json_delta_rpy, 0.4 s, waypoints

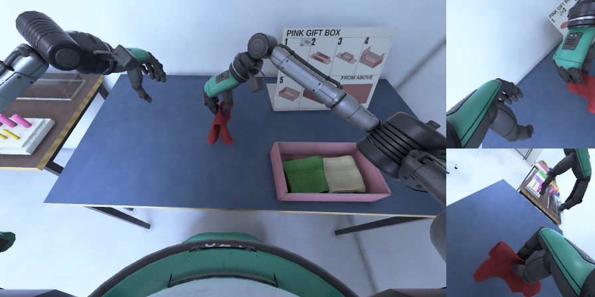R 500 17 151, 1 2 -100, 2 100 2, 5, tips 14 29 125, 17 49 125, 3 49 126, -13 47 121, -28 49 109. L 506 189 240, 15 -10 -98, -94 30 -18, 60, tips 15 -10 124, 21 -84 126, 4 -84 125, -13 -85 122, -28 -87 109. Base. Head 0 52. Camera 113 0 538, 54 0 -84, 0 -100 0

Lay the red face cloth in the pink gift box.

{"right": {"position": {"x": -0.6, "y": -0.3, "z": 16.0}, "rotation": {"roll": 0.0, "pitch": 0.5, "yaw": 0.0}, "grip": 0.00, "thumb": {"thumb_x": 3.2, "thumb_y": 24.2, "thumb_z": -8.1}, "index": {"index_x": 2.0, "index_y": -13.7, "index_z": -5.8}, "middle": {"middle_x": 1.2, "middle_y": -6.7, "middle_z": -4.2}, "ring": {"ring_x": 0.0, "ring_y": -0.2, "ring_z": -0.1}, "little": {"little_x": 0.1, "little_y": 0.0, "little_z": 0.0}}, "left": {"position": {"x": -0.1, "y": 0.0, "z": 15.6}, "rotation": {"roll": 0.0, "pitch": 0.5, "yaw": 0.0}, "grip": 0.63, "thumb": {"thumb_x": 0.0, "thumb_y": 0.1, "thumb_z": 0.7}, "index": {"index_x": 0.0, "index_y": -0.2, "index_z": 0.0}, "middle": {"middle_x": -0.6, "middle_y": 0.0, "middle_z": -0.1}, "ring": {"ring_x": 0.0, "ring_y": 0.7, "ring_z": -0.2}, "little": {"little_x": 0.4, "little_y": 0.1, "little_z": 0.4}}, "base": {"forward": 0.2, "left": 0.0, "turn_left": 0.0}}
